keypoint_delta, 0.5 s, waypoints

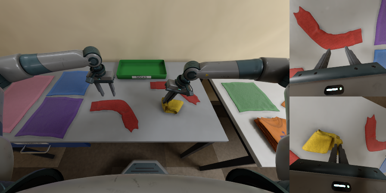R 133 551 391, -32 95 0, -95 -32 0, 7. L -232 516 426, 0 100 0, -100 0 0, 61. Base. Head 0 52. Camera 1419, 0 79 62, 100 0 0

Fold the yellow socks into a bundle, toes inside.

R563510501442479500455473500 L500500500499500500499501500 B500500500
